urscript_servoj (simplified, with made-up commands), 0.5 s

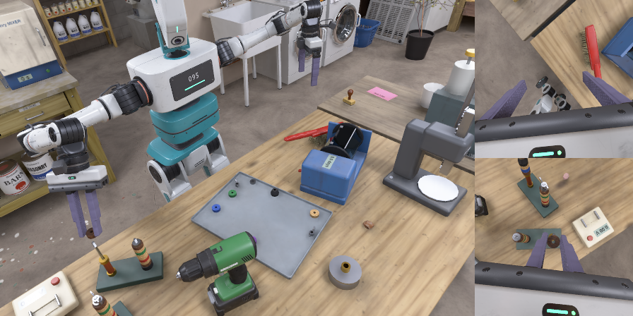R joints 112 91 -87 102 -106 100 50, 410 -589 203, 30 -29 -91, -70 -71 0, 28. L joints 122 72 -94 102 106 -114 89, 387 399 230, 0 0 -100, 83 -56 0, 128. Torso joints 380. Base. Camera 1075 -649 832, -58 51 -64, 71 70 -9
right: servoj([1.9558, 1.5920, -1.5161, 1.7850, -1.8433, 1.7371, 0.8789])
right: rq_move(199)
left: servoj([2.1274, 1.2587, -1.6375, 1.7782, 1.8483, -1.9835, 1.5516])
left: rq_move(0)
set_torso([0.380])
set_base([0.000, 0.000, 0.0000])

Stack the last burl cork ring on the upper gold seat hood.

right: servoj([1.9282, 1.5713, -1.5306, 1.7272, -1.8564, 1.6852, 0.8528])
right: rq_move(208)
